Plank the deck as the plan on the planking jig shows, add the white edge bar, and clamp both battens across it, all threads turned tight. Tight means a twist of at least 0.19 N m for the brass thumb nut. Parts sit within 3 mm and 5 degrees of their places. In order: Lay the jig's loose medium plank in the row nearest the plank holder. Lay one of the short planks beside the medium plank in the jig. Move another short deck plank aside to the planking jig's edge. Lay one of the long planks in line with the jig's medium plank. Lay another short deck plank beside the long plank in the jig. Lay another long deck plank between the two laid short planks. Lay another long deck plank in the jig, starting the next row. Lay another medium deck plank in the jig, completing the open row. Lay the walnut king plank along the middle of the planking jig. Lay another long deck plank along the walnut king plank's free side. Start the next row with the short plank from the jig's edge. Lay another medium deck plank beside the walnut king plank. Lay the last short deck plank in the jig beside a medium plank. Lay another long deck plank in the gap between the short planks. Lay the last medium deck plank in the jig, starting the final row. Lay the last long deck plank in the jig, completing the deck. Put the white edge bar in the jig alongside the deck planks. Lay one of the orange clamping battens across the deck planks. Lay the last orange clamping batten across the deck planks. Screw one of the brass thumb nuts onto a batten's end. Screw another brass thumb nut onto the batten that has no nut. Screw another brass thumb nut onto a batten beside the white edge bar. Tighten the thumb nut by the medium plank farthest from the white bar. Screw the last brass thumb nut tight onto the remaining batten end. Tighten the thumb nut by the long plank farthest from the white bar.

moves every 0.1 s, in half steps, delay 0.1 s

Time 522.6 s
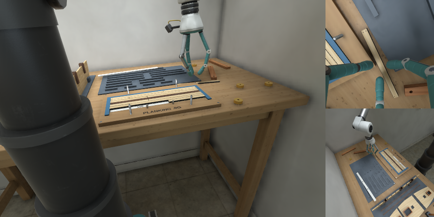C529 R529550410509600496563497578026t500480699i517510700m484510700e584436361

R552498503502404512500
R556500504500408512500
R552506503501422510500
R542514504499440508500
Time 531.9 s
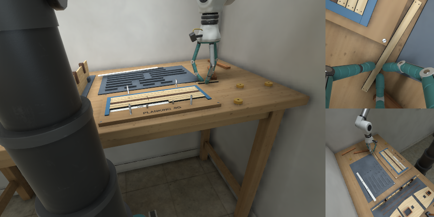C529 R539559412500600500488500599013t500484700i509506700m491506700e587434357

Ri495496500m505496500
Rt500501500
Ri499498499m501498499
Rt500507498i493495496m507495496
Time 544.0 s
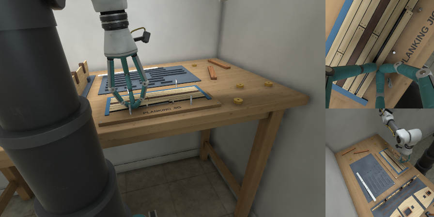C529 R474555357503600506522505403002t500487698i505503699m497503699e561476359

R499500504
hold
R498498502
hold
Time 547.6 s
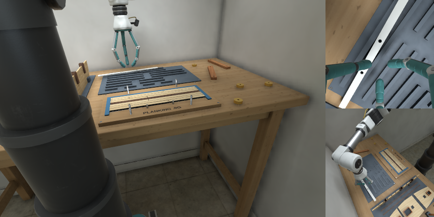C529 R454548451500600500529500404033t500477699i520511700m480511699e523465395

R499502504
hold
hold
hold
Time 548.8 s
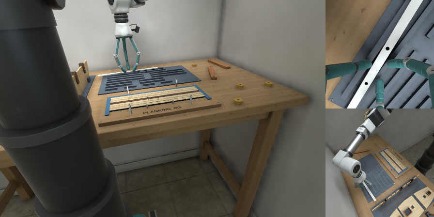C529 R454555452500600499529499404033t500477699i520511700m480512699e521467395

hold
hold
Ri500501500
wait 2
Rt500504500i496498500m504498500
hold
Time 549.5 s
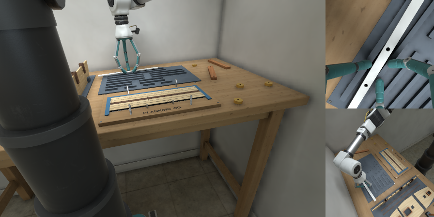C529 R454556452500600499529499404033t500477699i520511699m480511699e521467395

Rt500504500i496498500m504498500
Rt500504500i496498500m504498500
Rt500504500i496498500m504498500
Rt500505500i496498500m504497500
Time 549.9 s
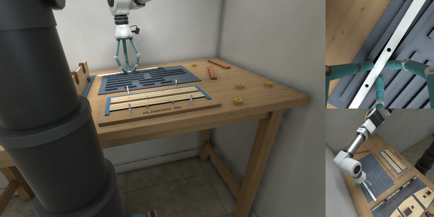C529 R454556452500600499529499404022t500483699i515509699m486509699e521467395

Rt500499500i496497500m504497500
Rt500499500i496497500m504497500
Ri496497500m505497500
Ri495497500m505497500
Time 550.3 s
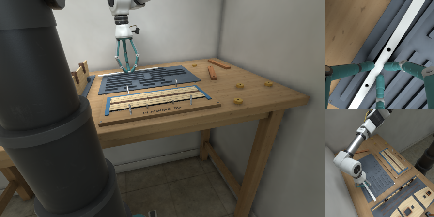C529 R454556452500600499529499404017t500482700i511507700m489507700e521467395

Ri495497500m505496500
R500500498i495496500m505496500
Ri495496499m506496499
Ri494496499m506496499
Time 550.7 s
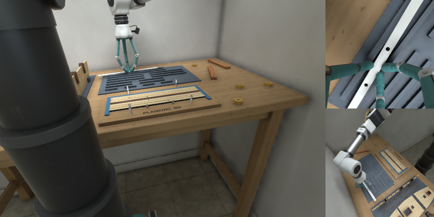C529 R454556452500600499529499404012t500481700i507505700m493505701e521467395

Rt500507498i493495497m507495497
Rt500510497i491494495m509494495
R501490496i491494495m509493495
R501474494
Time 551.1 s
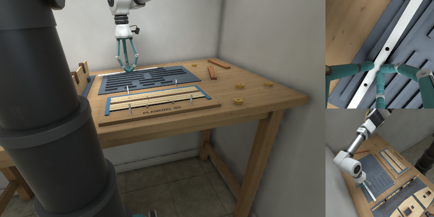C529 R454555452500600499529499404005t500485699i505503699m496503699e521467395

R507452479t500507498i490494496m510494496
R516430456t500509497i489493495m511493495
R531434421502502500500t500510497i488493495m513492495
R546458387502502500500t500511497i486492494m514492494
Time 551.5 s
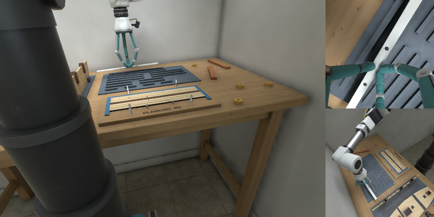C529 R457546446500600500529500404005t500484699i504503699m496503699e530465393

R555482364502502500500t500512496i485491493m515491493
R560494353502502500500t500513496i484490493m516490492
R559498351504504501500i483490492
R559498351504504501500
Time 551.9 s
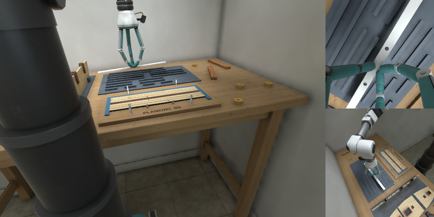C529 R467544422499600503527503404004t500485699i504503699m496503699e549465383

R559498351502504500500
R559498351502504500500
R559498351502504500500
R558498353502504500500
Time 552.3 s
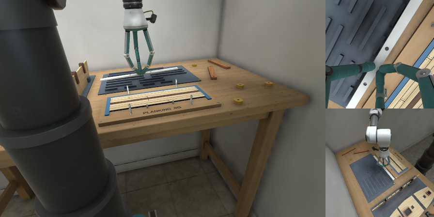C529 R478544396498600506525506403004t500485699i504503699m496503699e565462370

R558498353502504500500
R556498354502502500500
R553502364502502500500
R544512381502502500500
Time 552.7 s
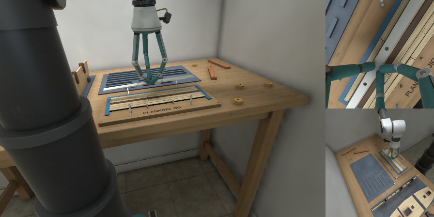C529 R489544371498600508523508403004t500485699i504503699m496503699e577456358

R534524410
R523534438
R513530465
R504518482
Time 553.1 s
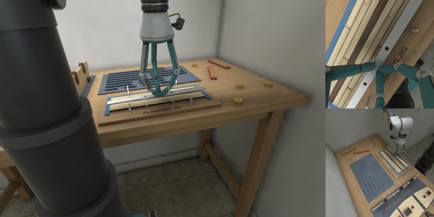C529 R494549358498600508522509403004t500485699i504503699m496503699e581454352

hold
hold
hold
R501502496506500503500
R501504494511500508500
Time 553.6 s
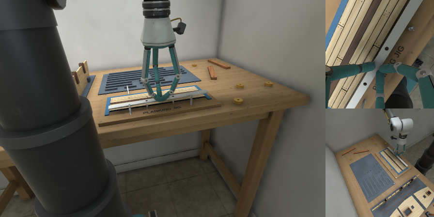C529 R495550358498600508522509403004t500485699i504503699m496503699e582454352

R501508494
R499510496
R498512498
R498510498
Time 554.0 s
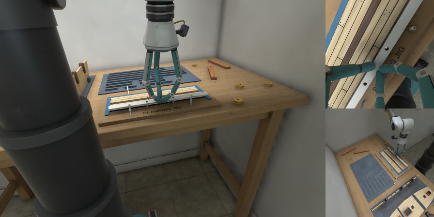C529 R495552357495599513522514403004t500485699i504503699m496503699e583453350

R498510498
R498510498
R498512498
R499512496
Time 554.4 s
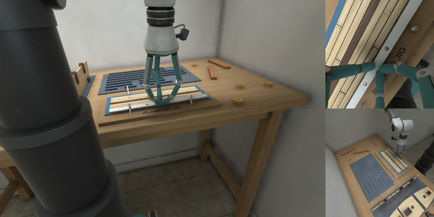C529 R495554358495599513522514403004t500484699i504503699m496503699e583454350

R499508496
hold
hold
R498498498i484491492
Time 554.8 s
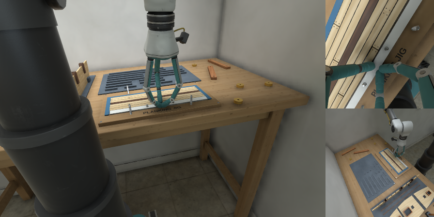C529 R495556358495599513522514403004t500484699i504502699m496502699e582454349

Rt500509497i491495495m509495495
Rt500500499i505503499m495503499
Rt500494501i514508501m485508501
Rt500492501i515509502m485509502
R498496498m490506501
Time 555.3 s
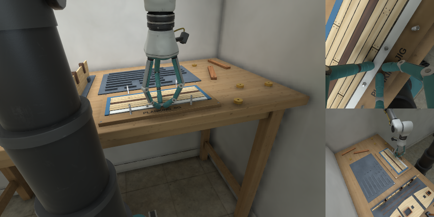C529 R495556357495599513522514403025t500480699i516509699m484509700e582454349

hold
Rt500499500
Rt500501500
R500490498t500496500i505503500m495503500
R504474501500498500500t500494500i506504500m494503500
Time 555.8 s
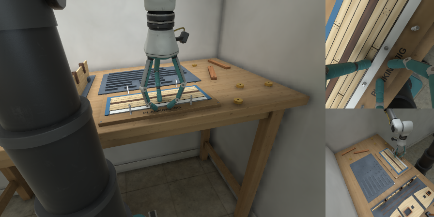C529 R495555357495599513522514403033t500477700i520511700m480511700e582454349

R516464518500492500500i505503500m495503500
R534468545500486500500
R556478576498476498500
R575488601496466497500
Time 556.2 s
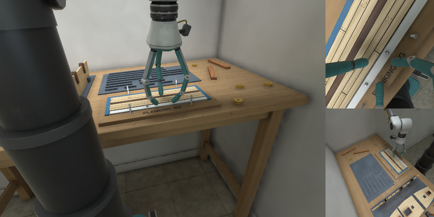C529 R499550362494599512527514405046t500470700i526515700m474515700e586444350

R585494617496456497500
R588496623496450497500
R588496625496444497500
R588496623497440495500
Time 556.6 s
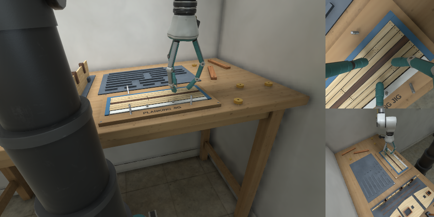C529 R513550382494599508552510415047t500470700i526515700m474515700e590432350

R588496623497438495500
R588498621497438494500
R586496621497438494500
R586498621499440494500
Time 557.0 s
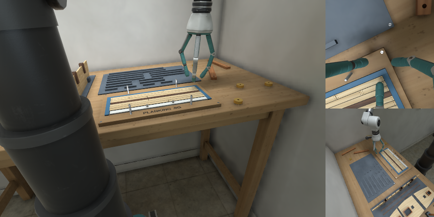C529 R530550404495600503579506439047t500470700i526515700m474515700e589431352

R585498619499444494500
R587496619501448494500
R580496608501454494500
R570498594501464494500
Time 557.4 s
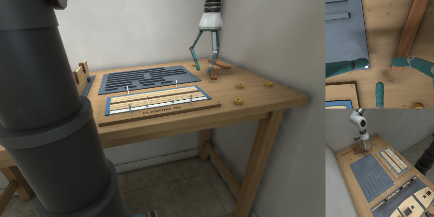C529 R545550426497600500595503469047t500470700i526515700m474515700e586437358

R555502574501474496500
R537510553503482496500
R522514529
hold
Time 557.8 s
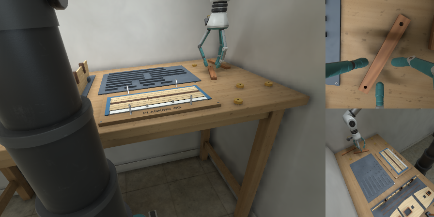C529 R555551439499600500599501484047t500470700i526515700m474515700e582441362

hold
R498498498
hold
hold
R498506498
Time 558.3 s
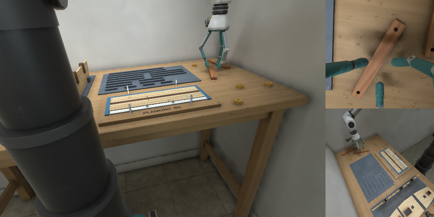C529 R556552440500600500599500485047t500470700i526515700m474515700e581441363

R498514498500500502500
R499522496
R498524498
R496522497
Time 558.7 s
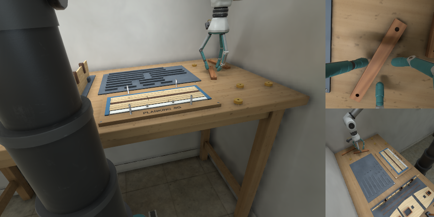C529 R556556440499600500599501485047t500470700i526515700m474515700e581443363

R498518498
R498512498
R498506498
R498502498
